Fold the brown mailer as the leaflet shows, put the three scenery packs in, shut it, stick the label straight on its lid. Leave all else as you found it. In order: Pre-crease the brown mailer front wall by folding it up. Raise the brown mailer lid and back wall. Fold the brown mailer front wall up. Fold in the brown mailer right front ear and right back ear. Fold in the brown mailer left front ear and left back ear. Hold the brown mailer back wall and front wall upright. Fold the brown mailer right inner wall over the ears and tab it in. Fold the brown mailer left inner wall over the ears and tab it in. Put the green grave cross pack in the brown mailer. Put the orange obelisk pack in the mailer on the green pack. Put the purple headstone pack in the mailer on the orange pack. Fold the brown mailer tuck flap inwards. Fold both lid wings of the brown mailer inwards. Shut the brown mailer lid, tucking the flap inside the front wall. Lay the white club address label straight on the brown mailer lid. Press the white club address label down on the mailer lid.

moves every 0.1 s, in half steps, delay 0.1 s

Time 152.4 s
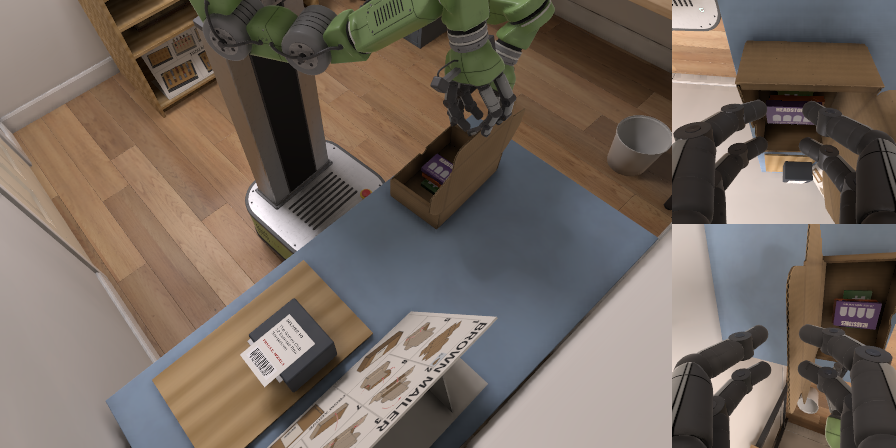C558 R552664403524594476434534567026t519479647i518521646m482520646r482480646e477647444 L556706439459582460570500429030t519523647i518477647m482477647r482523647e523659514

R498500502 L498496500
hold
hold
hold
R498516500 L498512502e500496500
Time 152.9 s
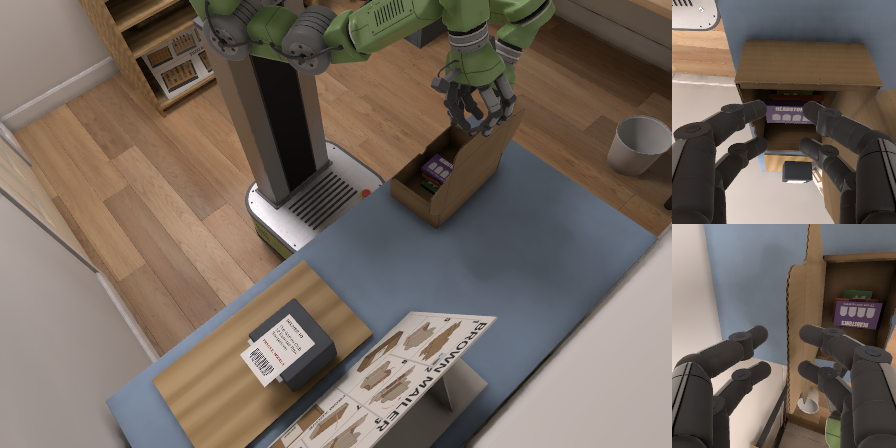C558 R552665403524594476434534567026t519479647i518521646m482520646r482480646e477648445 L556706439459582460570500429030t519523647i518477647m482477647r482523647e523659514

R498532500 L498522502
R498538500 L498522502
R498530500t500503500i500498500m500497500r500503500 L498516502
R496524503495500495500t500505500i500495500m500495500r500505500 L498512502
R494514503488500490500 L498514502
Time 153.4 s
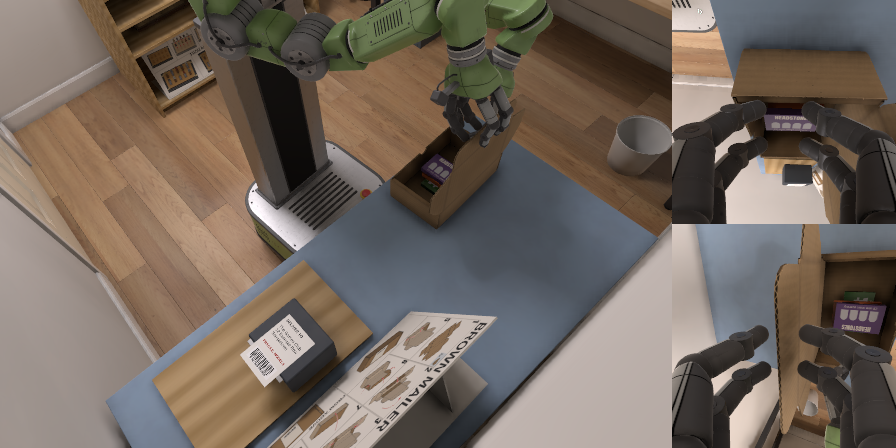C558 R552673403525593475434536566022t519482647i518519646m482518647r482482647e475653446 L556709439459582460570500429030t518522647i518477646m482477647r482523647e523660514

R497508505483500485500t500505500i500495500m500495500r500505500 L498516502500500500500
R498506502480500481500t500505500i500495500m500495500r500505500
R498504502478500477500t500505500i500495500m500495500r500505500 Li500501501
R497502505476500478500t500505500i500495500m500495500r500505500 Lt500502500
R493502507476500478500t500505500i500495500m500495500r500505500
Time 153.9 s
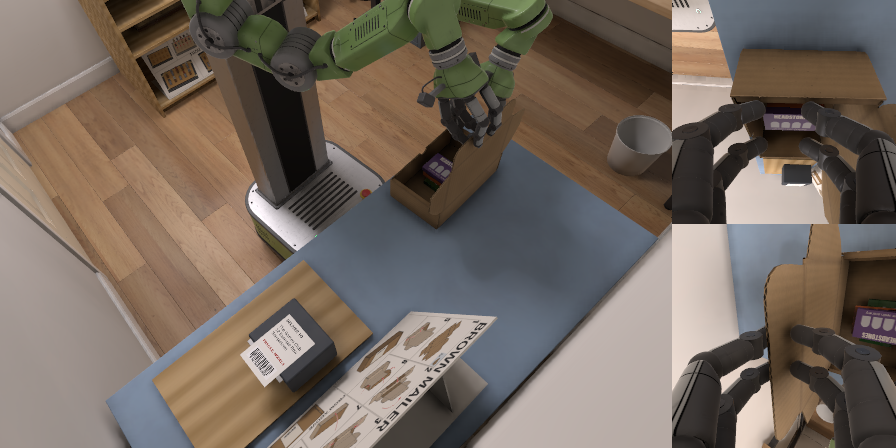C558 R551674404541582459443558558007t519489647i518512647m482512647r482489647e466666452 L556709439460582459571500429030t518522646i518476646m482477647r482523647e523660514

R492504510475500476500t499500500i500495500m500499500r500505500e443540532 Li500502501
R490504510475500476500i500500499r500505500
R488508512475500476500t500506497i500494497m500493497r500506497 Lt500502501
R486512515478500477500t500514494i500485493m500485493r500514493 Li500502502
R485514517478500479500t501520491i500478490m500477489r500521488
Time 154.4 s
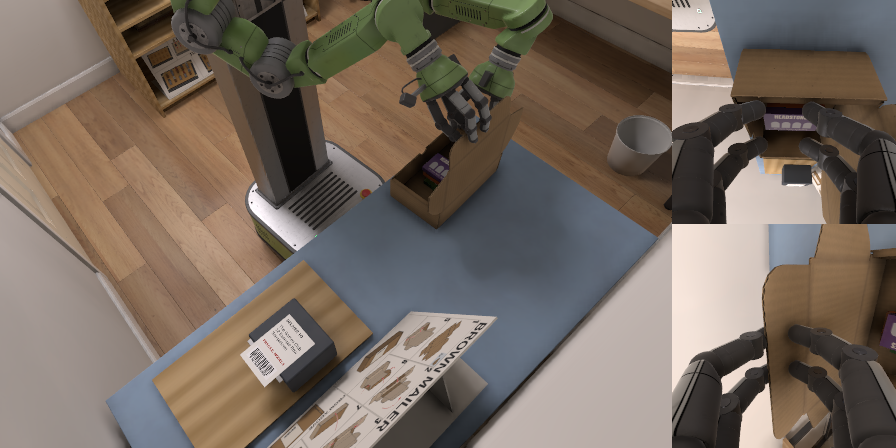C558 R548674407557559443458581542004t518490646i518511646m482511646r482492646e451676459 L556709439459582460571500429031t518523646i518477646m482477647r482523647e523659514

R485518517480500481500i500477489m500476488r500522488
R486524515482500481500t500515493i500477488
R490528512483500483500t500513494m500477488 Lt501501501
R492532510485500484500
R495536505488500488500t500514493i500481490m500480489
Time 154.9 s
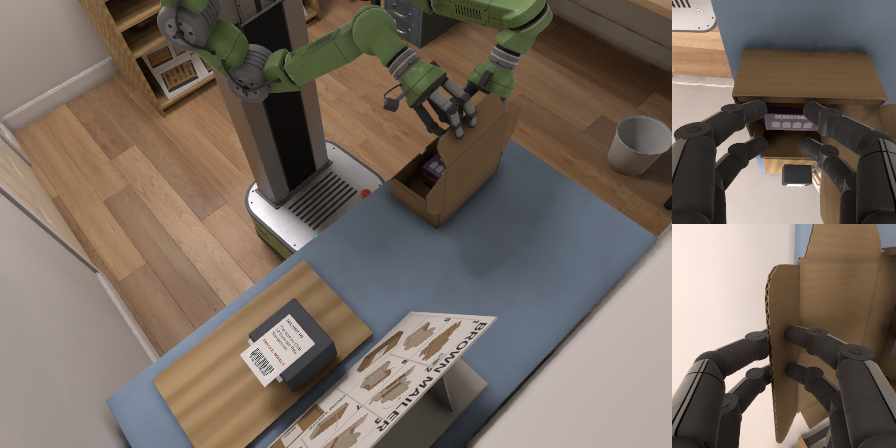C558 R545678410564542436471591530000t519492646i518506645m482506645r482492646e436683464 L556709439460582460571500429030t518524647i518477647m482477647r482523647e523659514

R498538502490500490500i500483492m500482491r500522488
R500538500491502493500
R502538498493500495500 Lt501500500
R504536497495500497500 Lt500500499
R504534497498500498500
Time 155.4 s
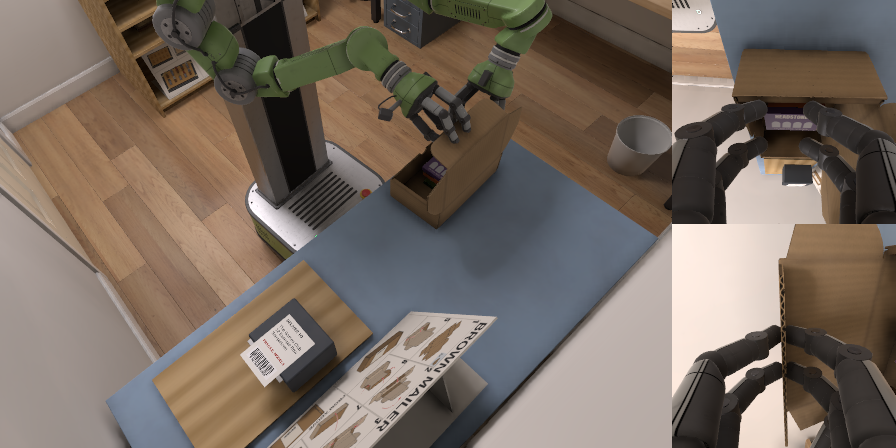C558 R544683411567531433478595522000t519493645i518507645m482507645r482493645e429685466 L556709439460582459571500429030t519524647i518477647m482477647r482523647e523659514

R507528493498500498500
R512526488497500496500i500482490m500481490r500520490 Li500500501
R514526485493502493500 Lt500499500
R512526488490502490500
R508528488490502490500
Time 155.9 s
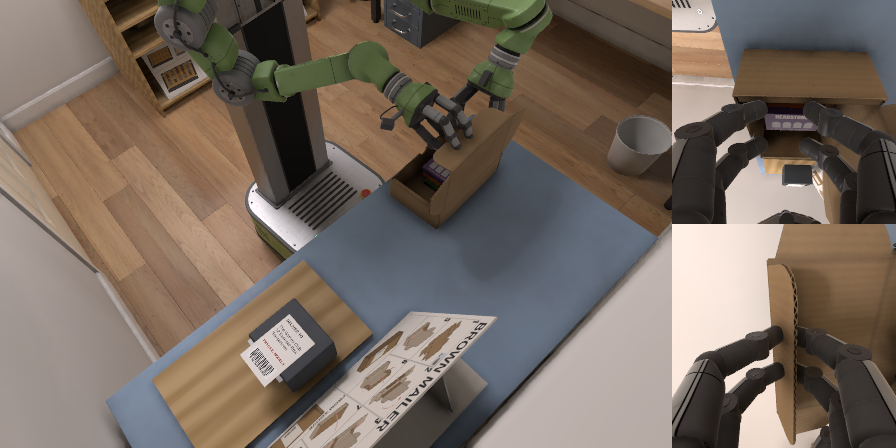C558 R546685409569520431486598515000t519493645i518507646m482507646r482493645e429687466 L556709439460582460571500429030t519523646i518478646m482477647r482523647e523659514

R507526493492500491500t500510495i500485492m500485492r500515493 Li500499501
R498516500503500504500t500503499i500495498m500494498r500505498
R490504510515500516500t500499500i500501500m500501500r500499500
R488492510520502519500t500499500i500501500
R491484508517502517500t500499500i500502500m500502500r500499500
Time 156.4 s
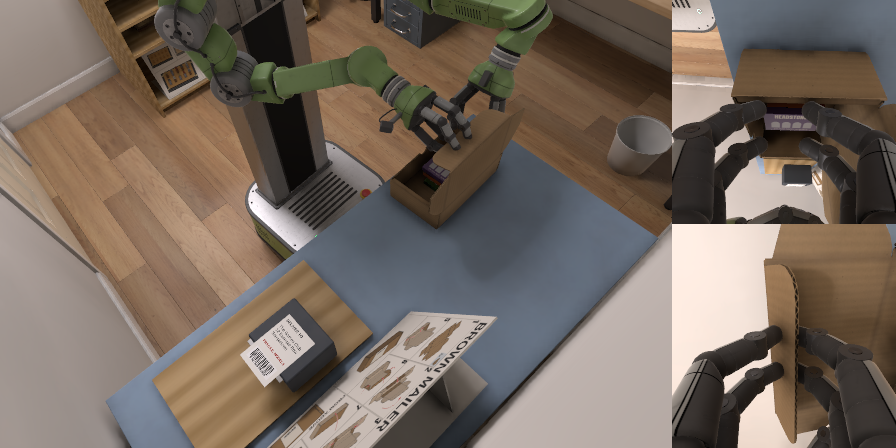C558 R544685410569524431483597517002t519491646i518509646m482509647r482491645e427686466 L556709439459582460571500429030t519522646i518477646m482477647r482523647e523659514

R495478505517500517500t500499500i500502500m500502500r500499500
R495474507517500515500t500495500i500506500m500507500r500495500 Lt500501501
R490468512515500514500t500487500i500512500m500512500r500486500
R481464522515500514500t500486500i500512500m500512500r500484500
R473458529517500517500t500492500r500490501
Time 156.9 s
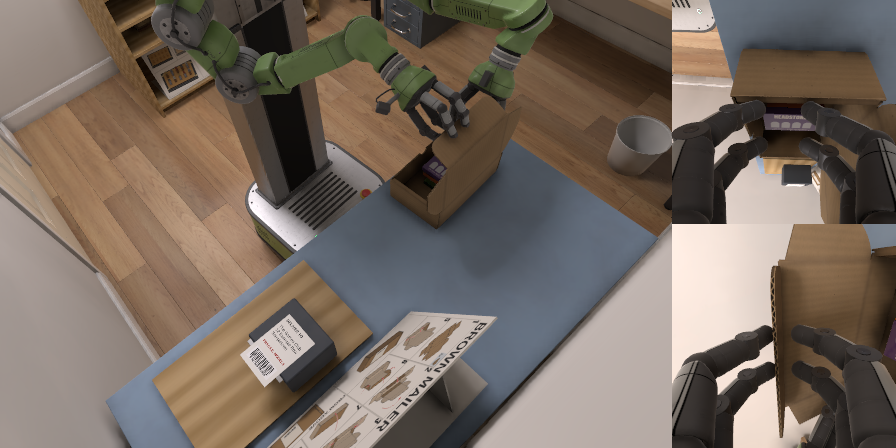C558 R541678414564542436471591530023t519479646i518518646m482519646r482480646e432683466 L556709439460582460571500429030t518522647i518476646m482477647r482523647e523659514

R471458531520500519500r500497501 Lt500502501i500501502
R481472522 Lt500503501
R493488507505500505500
Li500501501
Lt500502500
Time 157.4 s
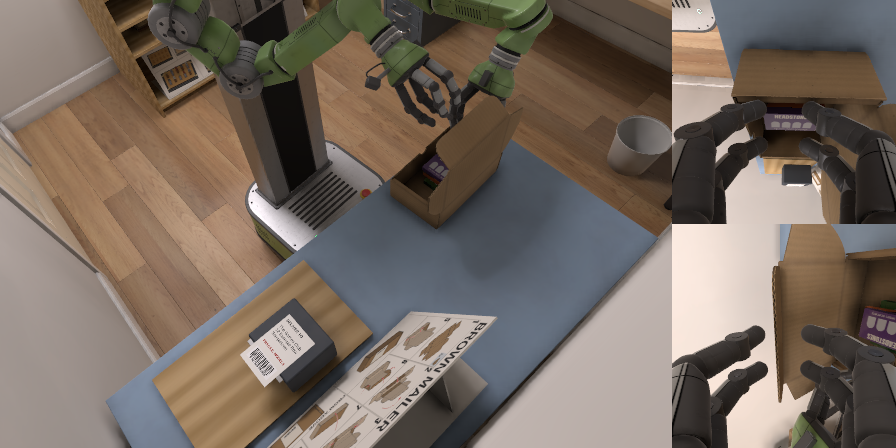C558 R536673418560553440463585537030t519477646i518523646m482523647r482477646e435680465 L556709439460582460571500429030t518523647i518477647m482477647r482523647e523659514

hold
hold
R504502497 Lt500502500
R506502497
hold
hold
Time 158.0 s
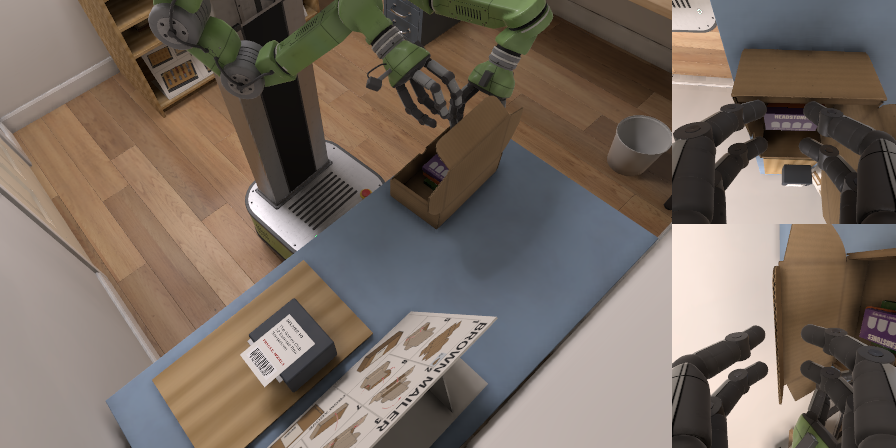C558 R537673418560553440463585537030t519477646i518523646m482523647r482477646e435680465 L556709439459582460571500429032t518524647i518477647m482477647r482523647e523659514

hold
R470502477527490505500 L496506503t500500501
R438502456554482509500 L501494504
R424500446569476510500 L515466516t500499500
R428502446569476512500 L531436529498500498500t500499499
R440508435568478515500 L549430536t500499499i500500499
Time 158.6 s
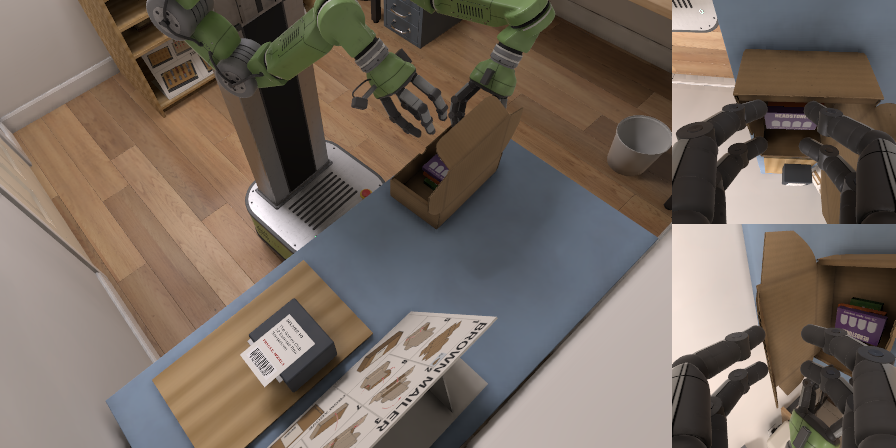C558 R524675408561576477450559563030t519477646i518523646m482523647r482477646e436673459 L560703442460582459571500429031t518524647i518477648m482477647r482523647e524656515

R454518425566478517500 L561438536497500496500
R469526418562480520500 L565448525
R480530418556482521500 L563456513498500498500
R496532421546486518500 L559462490498500498500
R521536423535490514500 L556468462
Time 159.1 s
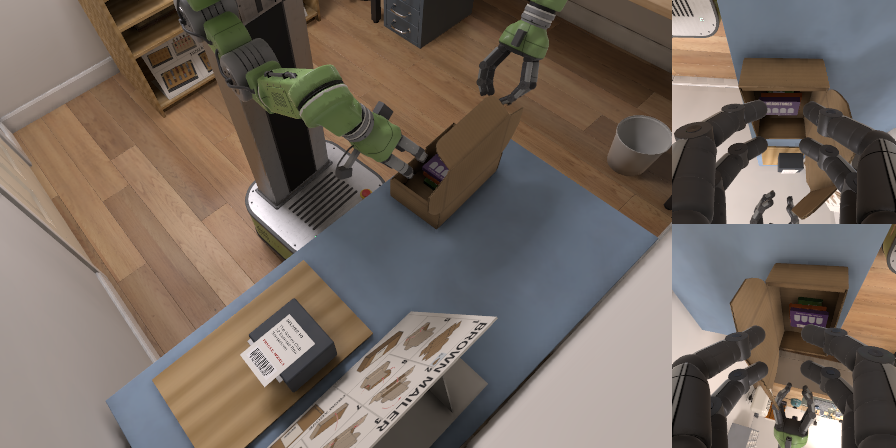C558 R517680391548584526433516572030t519477646i518523646m482523647r482477646e449654432 L574691447461582458571497430030t518523646i518478647m482477647r482523647e535648513

R547546441522494508500 L541486442
R562562471 L515518436
R559566500 L493542448
R542558519 L480546467
R525542524 L478536481
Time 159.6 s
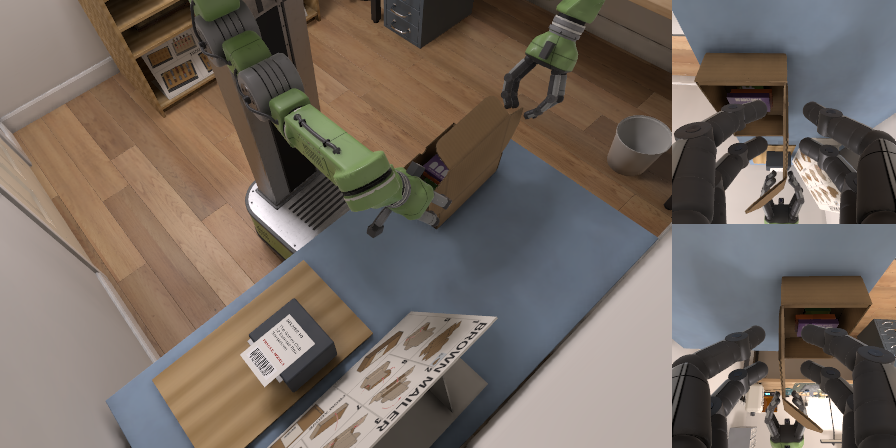C558 R530694381542582540429502571030t519477646i518523646m482523647r482477646e459653420 L580695432461582458571497429030t518523646i518478647m482477647r482523647e541647505

R512530522 L482526489
R508516513t500504500i500496500m500495500r500505500 L491514493t500495500i500505500m500505500r500495500
R503510506 L495508497
Ri500496500m500495500r500505500 Li500505500m500505500r500495500
Rt500504500i500496500m500495500r500505500 Lt500495500i500505500m500505500r500495500
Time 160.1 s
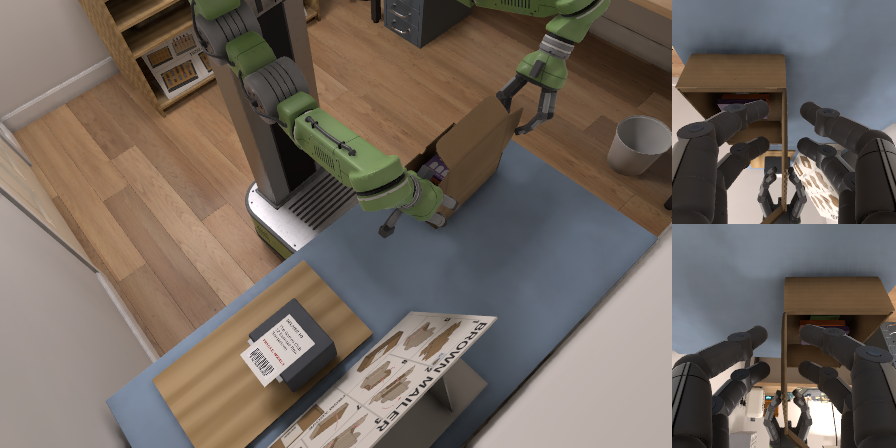C558 R532699384543582539430503571023t519480646i518520646m482519647r482480647e460656422 L578699431461582458571497429022t518519646i518481647m482481647r482519647e540650504

Ri500496500m500495500r500505500 Li500505500m500505500r500495500
Rt500504500i500496500m500495500r500505500 Lt500495500i500505500m500505500r500495500
Rt500504500i500496500m500495500r500505500 Lt500495500i500505500m500505500r500495500
Ri500496500m500495500r500505500 Lt500495500i500505500m500505500r500495500
Rt500504501i500496500m500495500r500505500 Lt500495500i500505500m500505500r500495500
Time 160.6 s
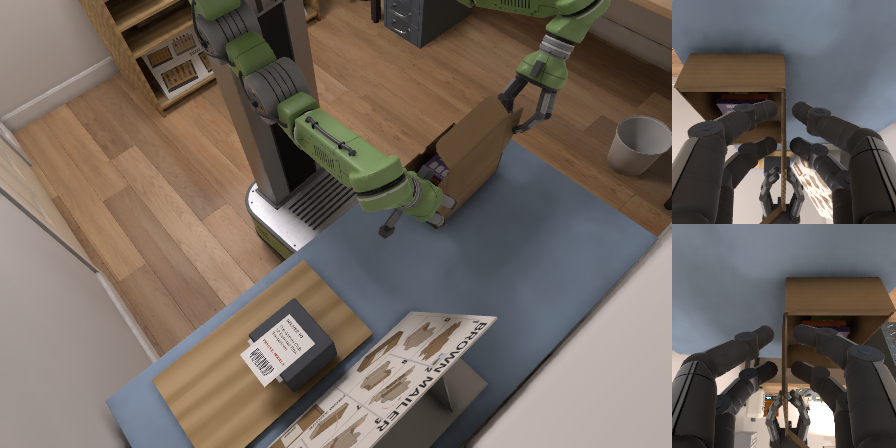C558 R532699384543582539430503571013t519486646i518514646m482512647r482487647e459656422 L578698431462582457571497429009t518512646i518488647m482488647r482512647e540650504

Rt500504501i500496500m500495500r500505500 Lt500495500i500505500m500505500r500495500
Rt500504500i500496500m500495500r500505500 Lt500495500i500505500m500505500r500495500
Rt500505500i500496500m500499500r500505500 Lt500495500i500501500m500505500r500499500
Rt500505500i500496501r500501500 Lt500494497i500511495m500510495r500490495
Rt500505500i500495500 Lt500488493i500520489m500519489r500480489
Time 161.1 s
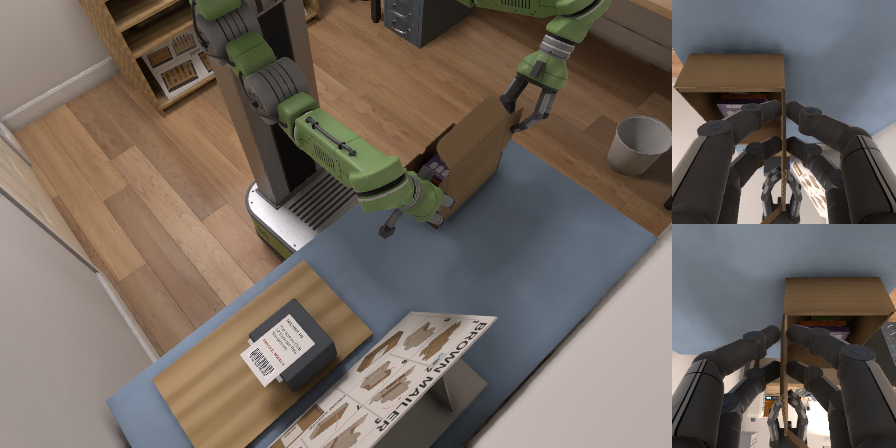C558 R532699384543582539430503571001t519492647i518509647m482509647r482492647e459656422 L578698431462582457571497429000t518507647i518491647m482493647r482508647e540650504

Rt500503498i500495498m500492497r500507497 Lt500483489i500528483m500525484r500473484
Rt500509495i500485492m500482492r500518492 Lt500484491i500526485
Rt500516491i500476486m500474486r500526486 Lm500523486r500475486
Rt500517490i500475485m500473484r500527484 Li500525486
Rm500474485
Rt500516491i500476486
Rr500526485
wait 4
R494496503 L499498504
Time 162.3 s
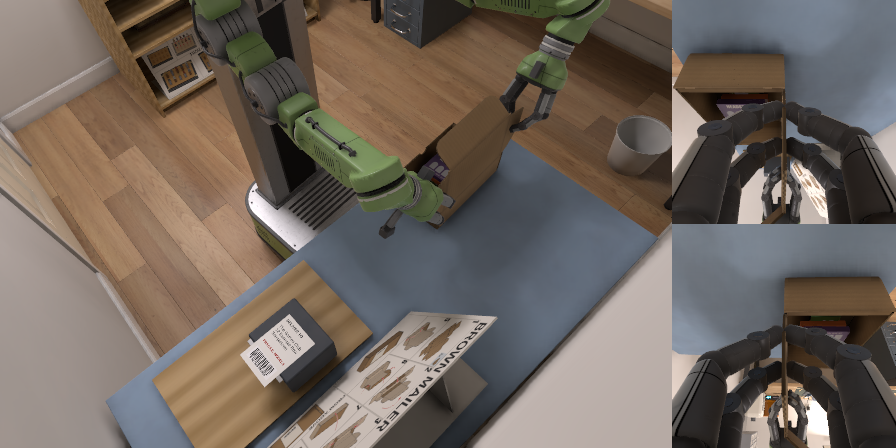C558 R532699384543582539430503571000t519494646i518507646m482507646r482494646e459656422 L578699431462582457571497429000t518506646i518493646m482494646r482507646e540650504

R495496505
hold
L499498504
hold
hold
R494496503500508500500 L497498505500492500500
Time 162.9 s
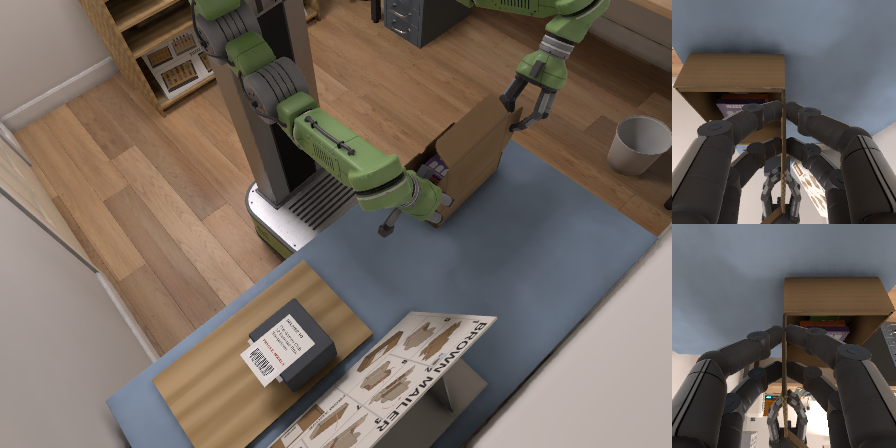C558 R531699384543582539430503571000t519494646i518507646m482507646r482494646e459656422 L578698431462582457571497429000t518506646i518493646m482494646r482507646e540650504

R491496508500522500500 L493498509500480500500
R488498512500532500500e473532533 L488498512498468500500
R488498514500536500500e472536537 L486498513498462500500
R488498514502540498500 L486498511498460502500
R492498514502542498500 L487498508498458502500
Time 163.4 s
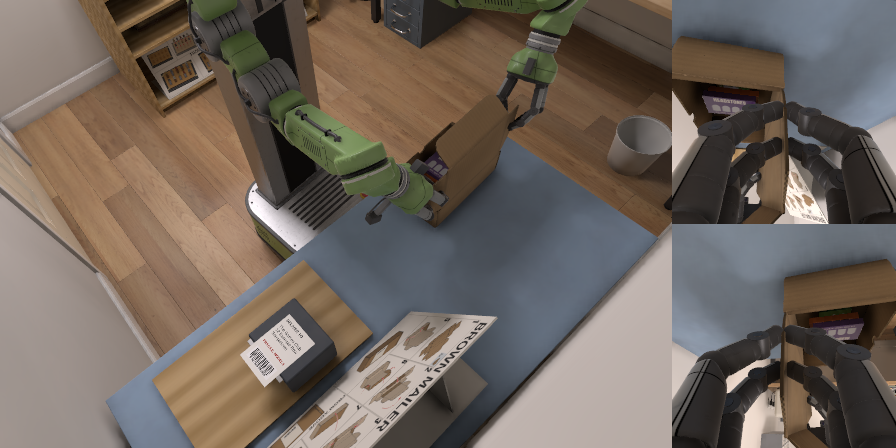C558 R530698386552581526451503587000t518494646i518507646m482507647r482494646e453663431 L576698432474581448587496451000t518507646i518494646m482493646r482506646e531656511

R493500516502546500500 L485500507500454502500
R495500517502550500500 L481500507500450502500
R494500521502554498500 L479500506498446500500i500523487m500525486r500477487
R496498525502558498500 L477500506496442501500
R499498527502564498500 L474498503496436501500
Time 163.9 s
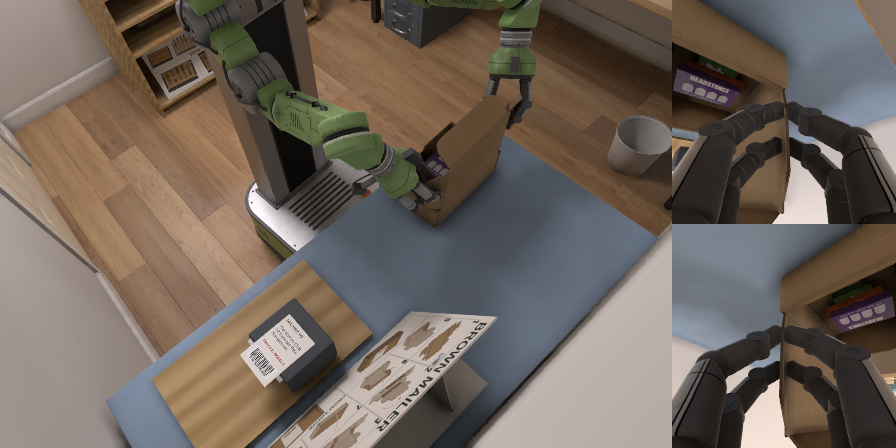C558 R528699390559581501495502600000t518493646i518506646m482507647r482494646e444670446 L572699434499581441600497495000t518507646i518494646m482493646r482506646e515662520

R503498526502570498500 L473498499496430503500
R506500525502572498500 L473500495496428503500
R510500525502572498500 L474500490496428503500
R512500524502572498500 L478502488498428502500
R514500522502570498500 L479500485498430502500
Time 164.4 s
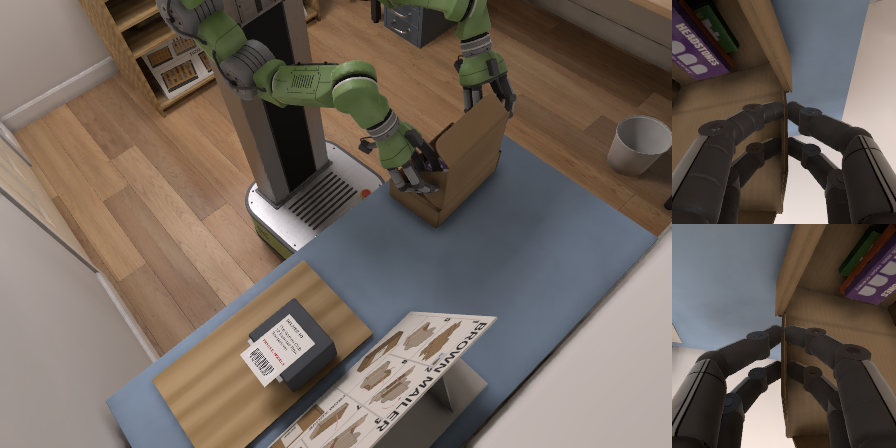C558 R530699395549580466556501583000t518493646i518506646m482507647r482494646e439673458 L567699432534580451583499555000t518507646i518494646m482493646r482506646e504664526

R510502521499556492500 L480502491491444497500
R501506518491536485500 L482506499484462491500
R491512520482520479500 L481514509479480483500
R485516521475508476500 L480516516474492476500
R481518520473502472500 L481520520471498473500
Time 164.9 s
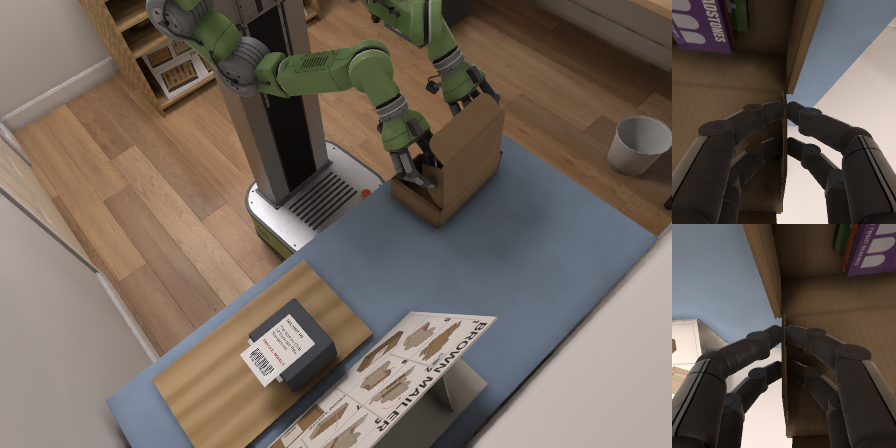C558 R530701399546569444578498562000t518494646i518507646m482507647r482494646e432676464 L563700432556569453563502578000t518507646i518494646m482493646r482506646e499667532

R483520517472500470500 L483522519471500471500
R484524515471500473500 L485526517473500472500
R488524512473500474500 L488526514473500472500
R490524512475500476500 L490526512473502474500
R490522510478500477500 L492524512476502478500
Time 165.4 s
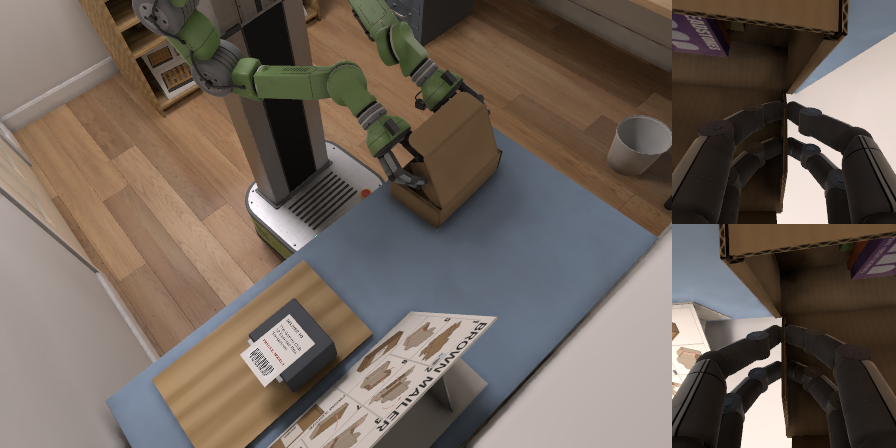C558 R527705402559541431577494563000t518493646i518507646m482507647r482494646e416682470 L560705435569540440564505577000t518507646i518494646m482493646r482506646e494675547

R493516507483498483500 L493518507483500485500
hold
R500500502 Lt500483491
hold
hold
R496498503498498502500t500514493i500480489m500477488r500522488
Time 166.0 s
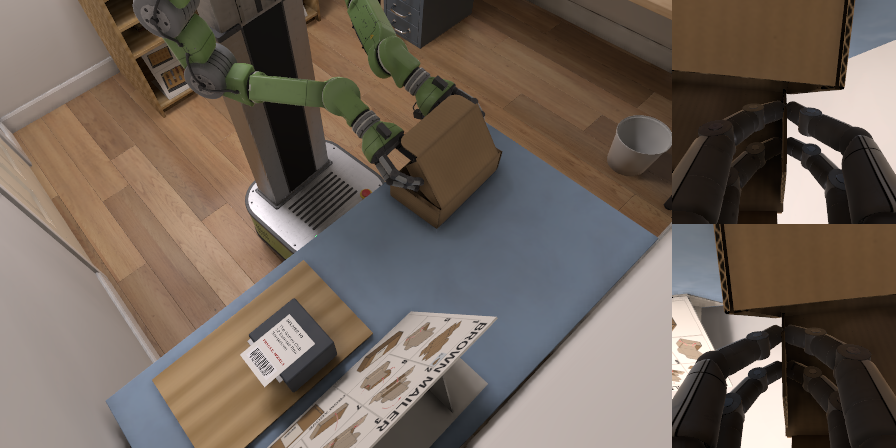C558 R526707403563531429576493564000t518494646i518507646m482507647r482494647e413684471 L559707436571531437564507576000t518507646i518494646m482493646r482507646e493678549

R494498503496494503500t500506497i500491496m500490496r500510496
R494498501495492505500t500499500i500501500m500501500r500499500
R494498501495492505500t500499500
R487494508497492505500t500499500i500502500m500502500r500499500
R475488521496492503500t500501499i500499499m500499499r500501499
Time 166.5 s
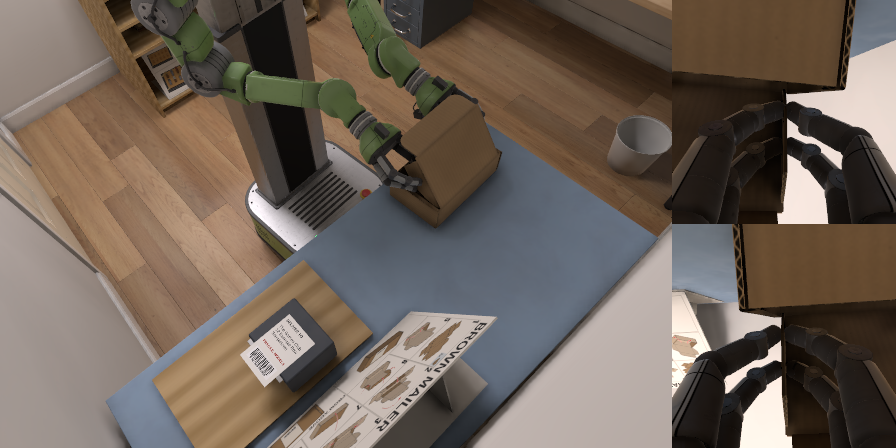C558 R525707403566531431573498568001t518491646i518508646m482509647r482492647e410682472 L559707436571531437564506576000t518507646i518494646m482493646r482506646e493678549

R452476541t500499499i500502499m500502499r500499499
R432464552499498506500t500493499i500508500m500508499r500491499
R428454529499492527500t500485500i500515501m500515499r500485500
R436450495496486549500t500483501i500519500m500517498r500483500e477460532 Li500522488
R451446476495478562500t500489500i500512498m500512497e519482529
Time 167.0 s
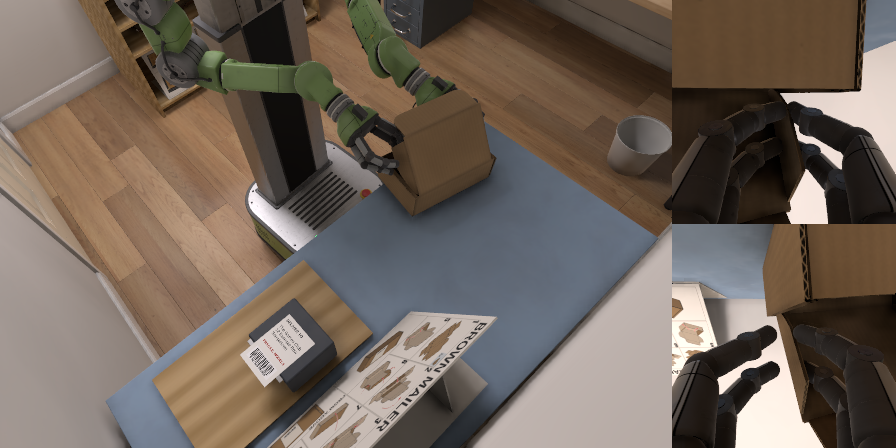C558 R511699411566539435568508573030t518481646i518526648m482526648r482482646e397674477 L558707436571531437565506576000t518508647i518495645m482492646r482506646e493677549

R468444477498470569500t500495500i500501497e558504508
R493442485500462571500t500499500i500496498m500491497e593512476 Lt501481490i500521489
R520444497502458571500i500493499m500480497
R539446503504454568500i500494500m500473497
R548446508507450566500i500495501m500471497
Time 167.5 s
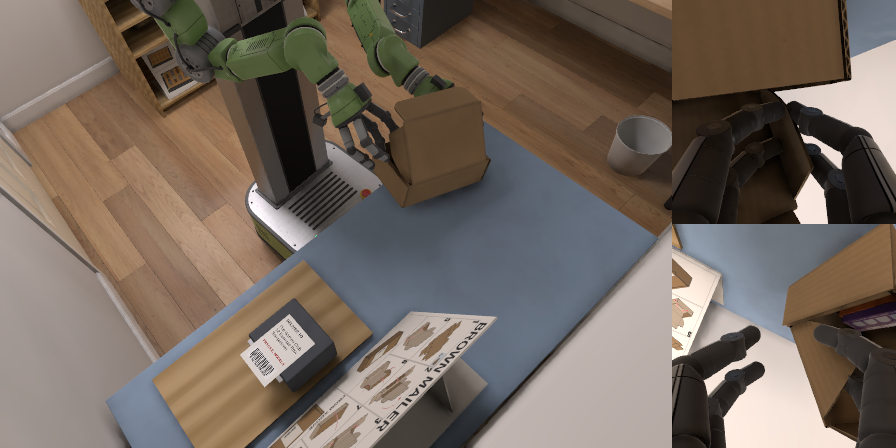C558 R509687409548573451528540587043t518473646i518532646m482546646r482473646e421674470 L558706436570531436566507575000t519507646i518493645m482493646r482507647e493677549

R555444511513446561500m500473496 Lt500482490m500524487r500475485
R557446512516444556500i500498501m500482497
R564456515519442551500
R569468521523440549500m500498501 L498502502500500498500
R577488531526440544500m500502502
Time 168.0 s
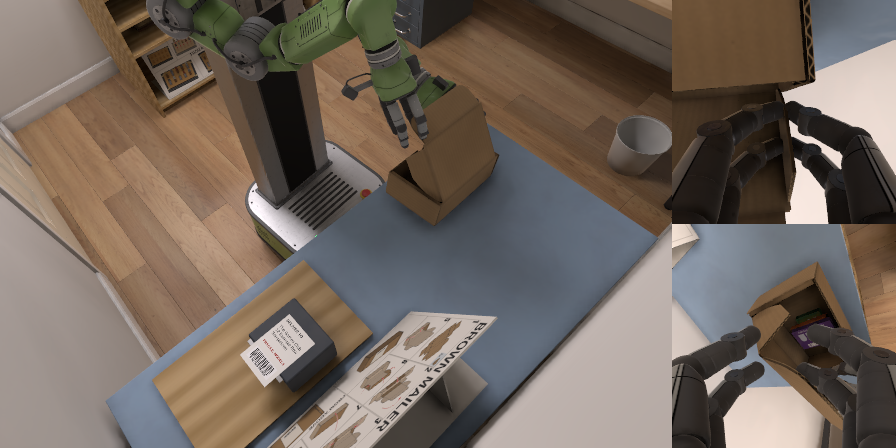C558 R524676413521595479464528589038t518473646i518527647m482518643r482473646e454652454 L559707436571531437564507576000t519506646i518493646m482495646r482508647e493677549

R583508542527440540500m500503502
R565526537523452528500m500503501e583440475 L498502502502502498500t500491496i500512495m500511495r500486494e500504500
R534538520512476512500m500503501e537484490 L497502507503504495500t500500501i500501500m500501500r500499500e497500507
R505540507m500503501e504512499 L495502509503508495500t500501500i500499500m500499500r500501500e497500507
R494530503m500503501e494516503 L497502507505508495500t500502500i500499500m500499500r500501500
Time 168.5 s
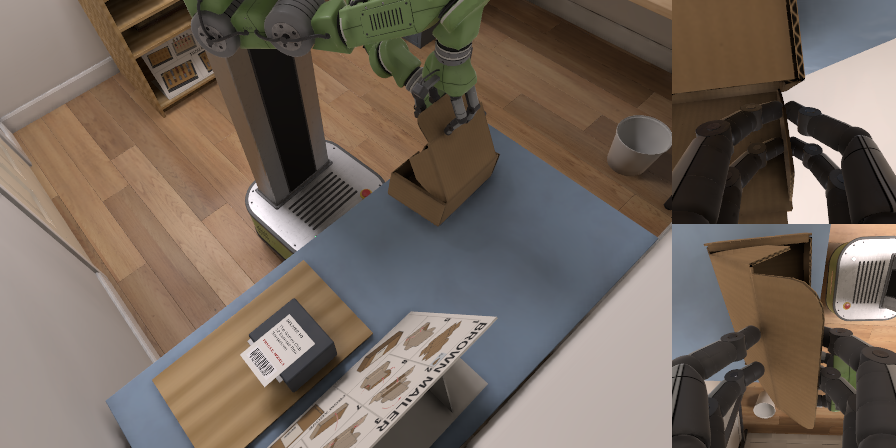C558 R538681420499600500429499571038t518473646i518527647m482524646r482473646e470641449 L559707437570531436566505575000t519507646i518491647m482494647r482510648e493677550

R496516501 L494500511505508495500t500502499i500499499m500499499r500502499
Rm500501500 L487492519503508495500t500503499i500498499m500498499r500503499
R500502500 L473482541505506495500t500509500i500492500m500491499r500508500
L455468569508504497500m500490500r500507500e487482577
L465460581521506494500i500494501e479474579
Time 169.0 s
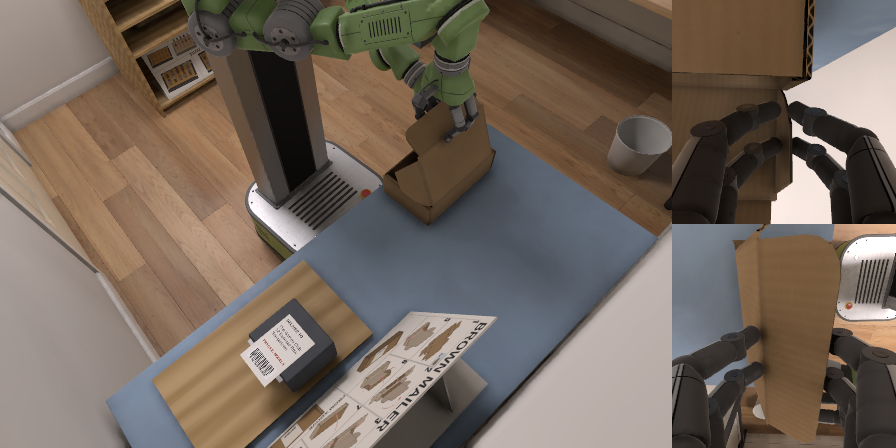C558 R538684420500600500429500571038t518473646i518527647m482526647r482473646e469642449 L555705443567532433571499571011t519514646i518487646m482488646r482514647e490673561

L503460575541512491500
L536462557557516488500e457464499
L553468525565524489500i500499500e477500449
L559470492571532490500e512528407
L563474463574538491500e553528375
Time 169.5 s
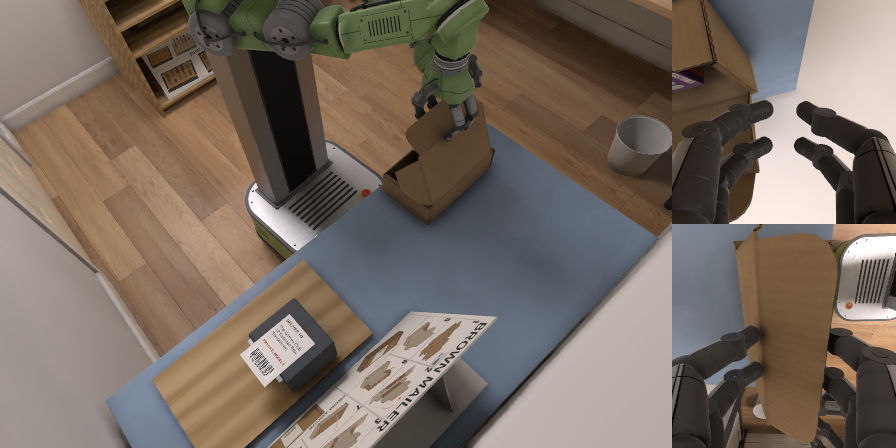C558 R538684421500600500429500571038t518473646i518527647m482527647r482473646e469643449 L560697457561554442579466552019t519518646i518483647m482482646r482518647e485670557

L562476447572542494500e581510360
L561478441570544496500
L558482439565548501500
Rr500501501 L555496430556554508500
L552510416543560515500
